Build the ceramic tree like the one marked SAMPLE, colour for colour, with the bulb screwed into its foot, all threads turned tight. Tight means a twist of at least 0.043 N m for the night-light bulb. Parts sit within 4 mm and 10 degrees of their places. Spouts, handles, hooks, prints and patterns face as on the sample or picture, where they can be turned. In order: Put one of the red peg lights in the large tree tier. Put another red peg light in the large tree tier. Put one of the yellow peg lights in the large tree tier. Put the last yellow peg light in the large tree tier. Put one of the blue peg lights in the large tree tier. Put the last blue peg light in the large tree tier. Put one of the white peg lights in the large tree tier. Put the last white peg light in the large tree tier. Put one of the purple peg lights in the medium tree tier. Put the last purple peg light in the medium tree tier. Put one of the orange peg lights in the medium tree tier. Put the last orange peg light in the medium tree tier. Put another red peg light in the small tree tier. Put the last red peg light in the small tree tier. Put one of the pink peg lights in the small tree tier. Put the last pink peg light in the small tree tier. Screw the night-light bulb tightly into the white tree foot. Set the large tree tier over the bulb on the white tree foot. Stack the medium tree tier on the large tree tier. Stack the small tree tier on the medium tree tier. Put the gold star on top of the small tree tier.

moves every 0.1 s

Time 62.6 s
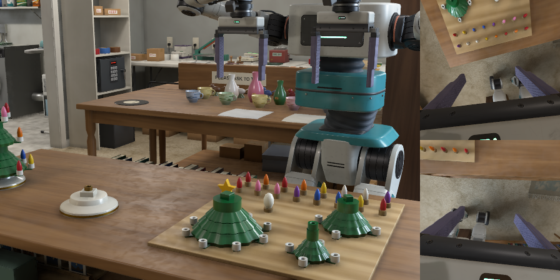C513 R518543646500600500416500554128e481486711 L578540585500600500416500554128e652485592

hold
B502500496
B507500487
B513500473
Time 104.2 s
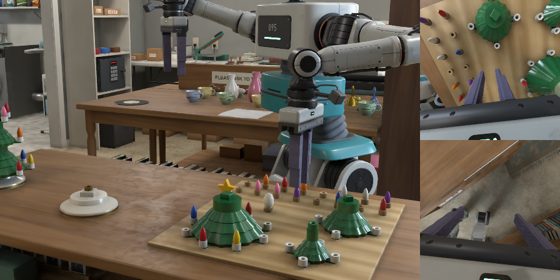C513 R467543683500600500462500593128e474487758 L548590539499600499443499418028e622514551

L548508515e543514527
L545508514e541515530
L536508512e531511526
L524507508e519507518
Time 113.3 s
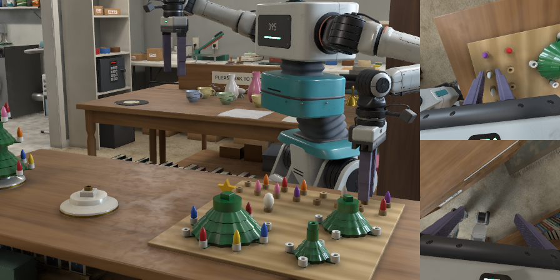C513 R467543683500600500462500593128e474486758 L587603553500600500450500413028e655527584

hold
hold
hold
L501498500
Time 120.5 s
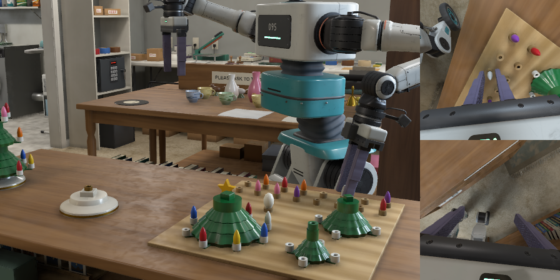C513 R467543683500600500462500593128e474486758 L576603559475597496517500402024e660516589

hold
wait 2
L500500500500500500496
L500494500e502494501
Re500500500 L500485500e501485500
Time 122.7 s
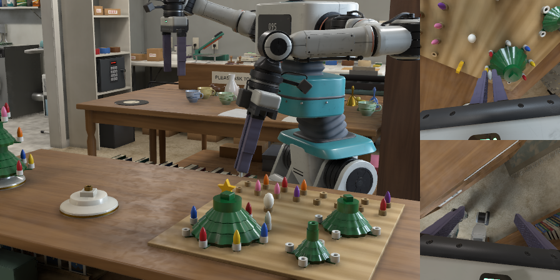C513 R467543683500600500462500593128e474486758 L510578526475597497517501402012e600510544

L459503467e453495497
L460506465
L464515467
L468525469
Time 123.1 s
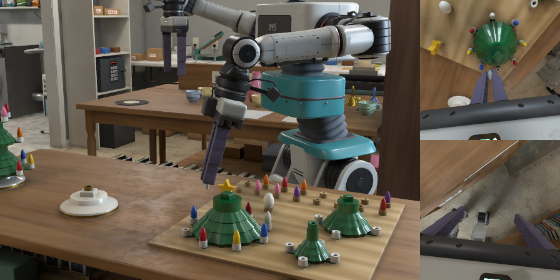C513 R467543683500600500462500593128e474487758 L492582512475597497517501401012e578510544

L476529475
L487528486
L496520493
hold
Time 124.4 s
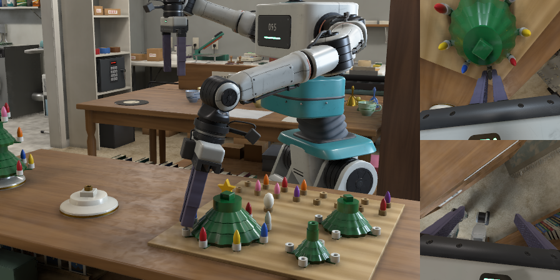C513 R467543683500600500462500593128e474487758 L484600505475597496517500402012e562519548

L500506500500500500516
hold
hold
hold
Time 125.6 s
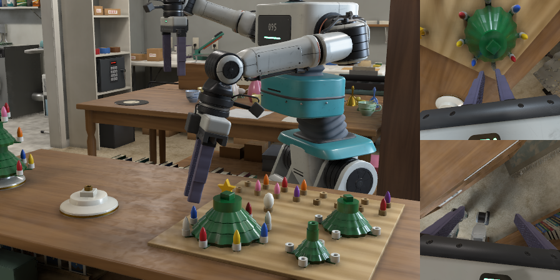C513 R467543683500600500462500593128e474487758 L488586510476597494524499403028e570513545

L531480538502486496500
L536491542502485495500
L538498542503484495500
L540503540503484495500
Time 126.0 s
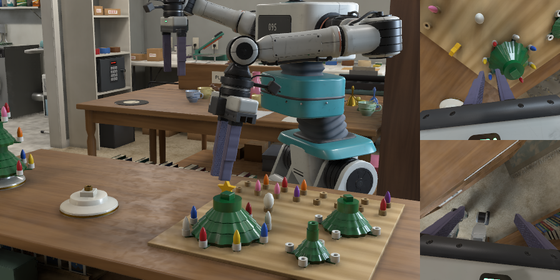C513 R467543683500600500462500593128e474487758 L503582528484598491546500411028e586509543

L542507539504484495500
L544509537504484495500
L546511535504484495500
L547513533505484495500
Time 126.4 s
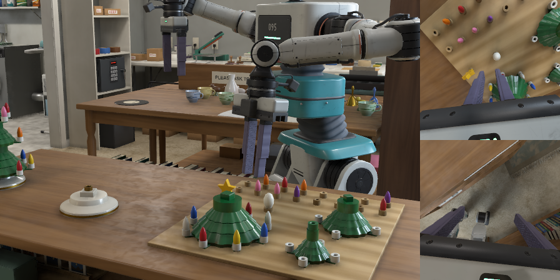C513 R467543683500600500462500593128e474487758 L522586543492599493565500424028e601511544

L548514531505485495500
L548515529505485495500
L547516526505485496500
L538514520504488497500
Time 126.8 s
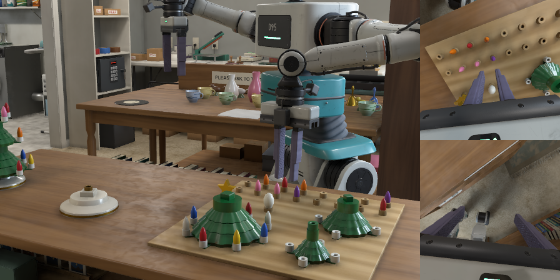C513 R467543683500600500462500593128e474487758 L543592555498600498581500441028e616512548

L527511513503492498500
L514506507
hold
L500501500
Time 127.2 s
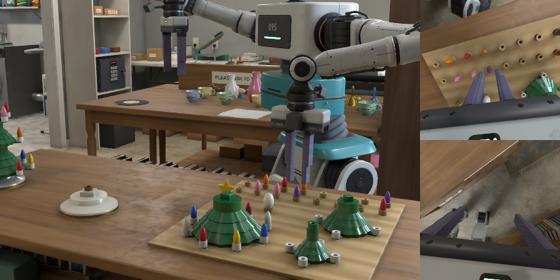C513 R467543683500600500462500593128e474487758 L548595558500600500583500445028e621511550

hold
L499501500
L499507500
L499514500
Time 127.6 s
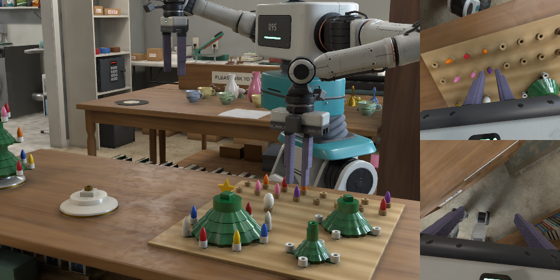C513 R467543683500600500462500593128e474487758 L548597558500600500583500445028e621511550

L500518500
L500517500
L500511500
L500505500
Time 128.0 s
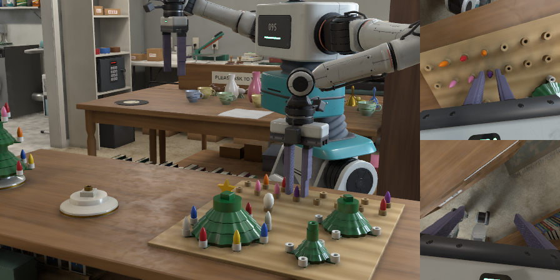C513 R467543683500600500462500593128e474487758 L548603558500600500583500445028e619512549

L500502500
hold
hold
L500499500500500500481
hold
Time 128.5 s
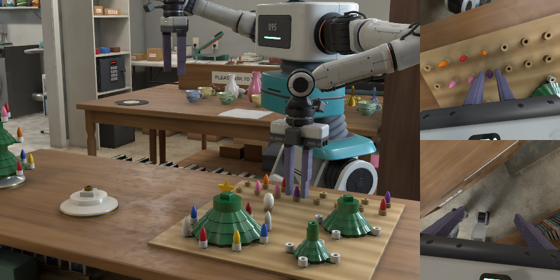C513 R467543683500600500462500593128e474487758 L548603558500600500583500445028e618512549

hold
hold
hold
hold
L500499500
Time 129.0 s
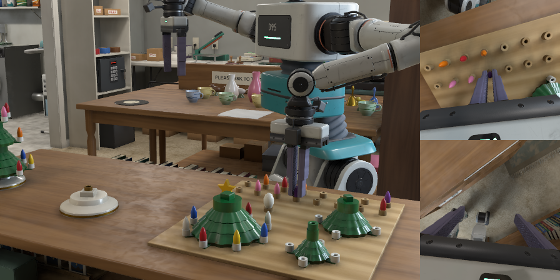C513 R467543683500600500462500593128e474487758 L548603558500600500583500445012e619512549

L500490500500500500496
L499480498
L498478487
L496481474
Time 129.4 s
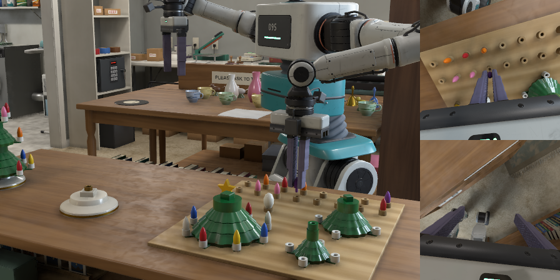C513 R467543684500600500462500593128e474487758 L547596556500600500583500445012e620511549

L495486459
L497491450
L501494446
L505496446
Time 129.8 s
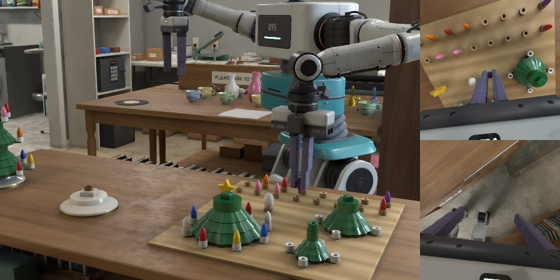C513 R467543683500600500462500593128e474487758 L546591535500600501583501445012e619511549

L510499447
L514500448
L519502449
L522505452
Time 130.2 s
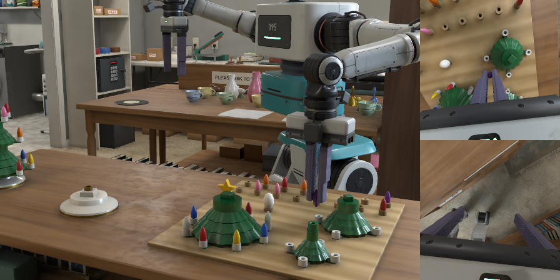C513 R467543683500600500462500593128e474487758 L552591513500600501583501445012e617511548

L519508463
L514509476
L508506489
L503503497
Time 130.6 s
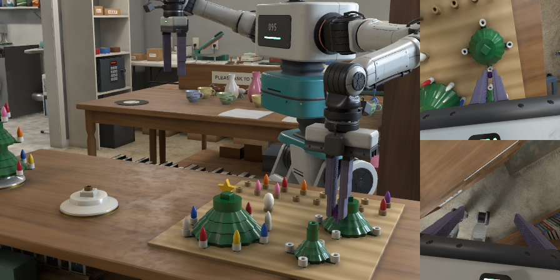C513 R467543683500600500462500593128e474487758 L558595501500600501583501445012e615512547

hold
L500500500
L500501500
L499507501
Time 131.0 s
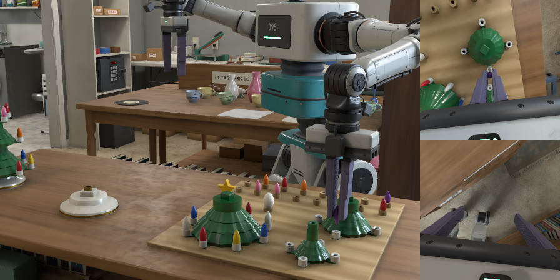C513 R467543683500600500462500593128e474487758 L558595501500600500583500445012e615512548

L500513502
L500515501
L500514500
L499509500
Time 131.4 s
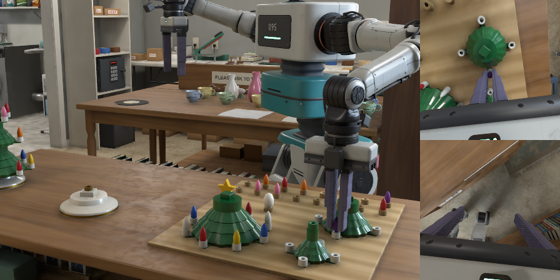C513 R467543683500600500462500593128e474487758 L558601501500600500583500445012e614512547

L500505500500500500516
L500502500
hold
hold
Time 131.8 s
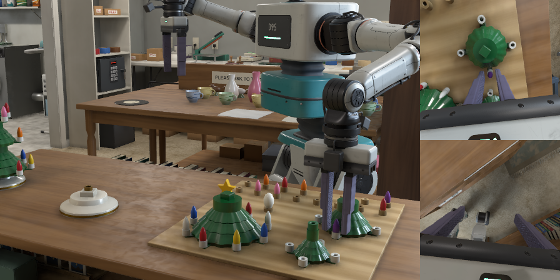C513 R467543683500600500462500593128e474487758 L558602501500600500583500445028e614512547

L500498500
L500491500
L501481501
L505468506
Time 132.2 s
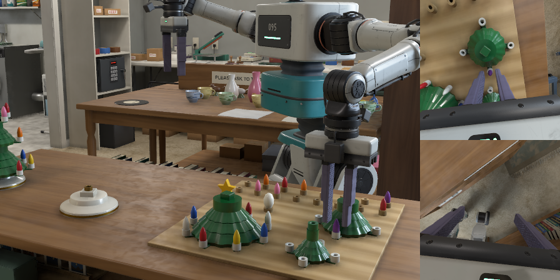C513 R467543683500600500462500593128e474487758 L558596502500600500583500445028e615512547

L510461512
L520468522
L527479531
L532490536e541496524
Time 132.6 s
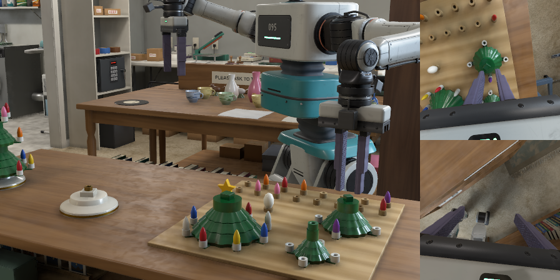C513 R467543683500600500462500593128e474487758 L568584512500600499583500445028e628509553

L533498538e539497527
L533504538e535496528
L533508538e534494531
L533510538e532496533
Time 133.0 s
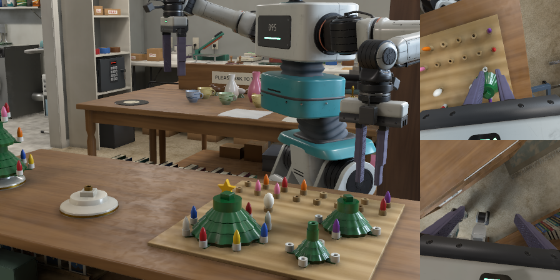C513 R467543683500600500462500593128e474487758 L582586529500600499583500445028e644507566

L532512537
L532515536
L530516535
L523514527e515497527
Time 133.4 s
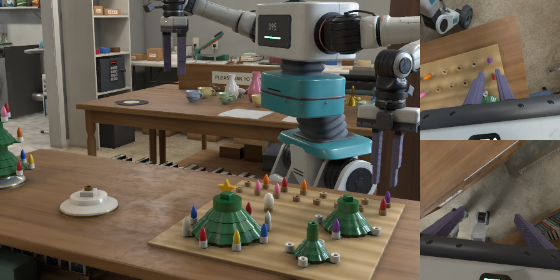C513 R467543683500600500462500593128e474487758 L596592544500600500583500445028e656504581

L515512517e509501517
L507508508
hold
hold
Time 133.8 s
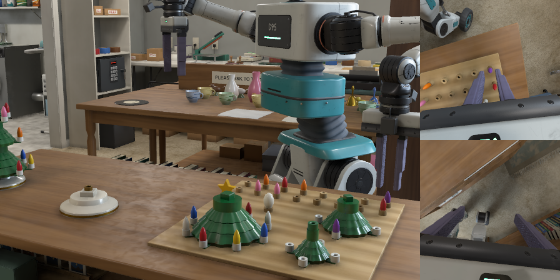C513 R467543683500600500462500593128e474487758 L598595547500600500583500445028e658504586

hold
L501507500
L501514500
L500517500
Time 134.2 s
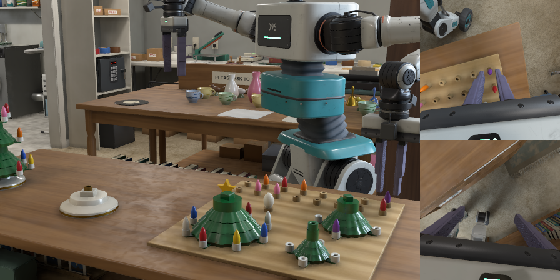C513 R467543683500600500462500593128e474487758 L598599547500600500583500445028e658505585

L500516499
L500511500
L500505500
L500502500
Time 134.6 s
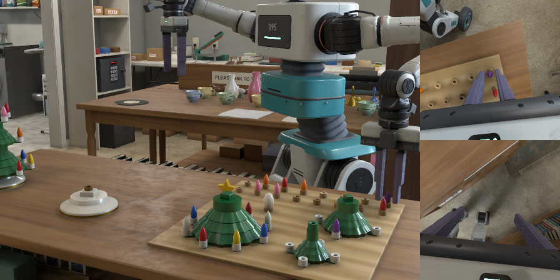C513 R467543683500600500462500593128e474487758 L598603547500600500583500445028e657505583

hold
hold
L500500500500500500481
hold
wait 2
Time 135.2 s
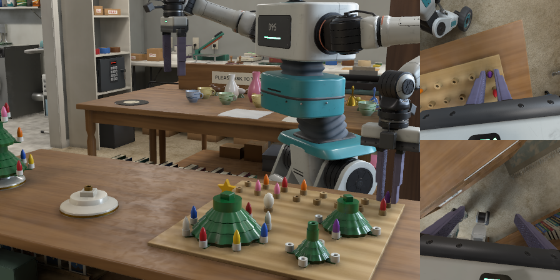C513 R467543683500600500462500593128e474487758 L598603547500600500583500445013e657505583

hold
hold
L500498500
L500490500500500500496
L499481499e503499506
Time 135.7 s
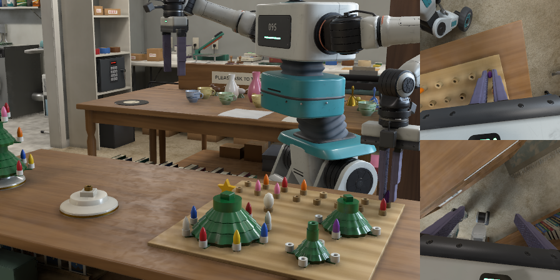C513 R467543683500600500462500593128e474487758 L598601547500600500583500445012e657505584

L493475494e500501500
L485473487
L474481478
L466492471
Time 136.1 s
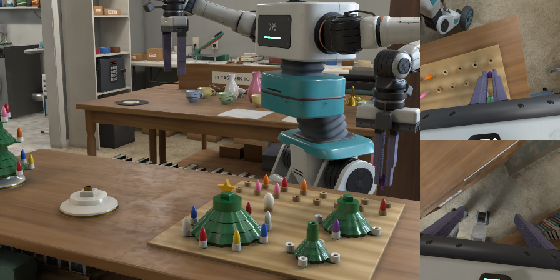C513 R467543684500600500462500593128e474487758 L592591541500600500583500445012e654505579

L463501468e471509460
L464506469e471510465
L473509476
L483510485
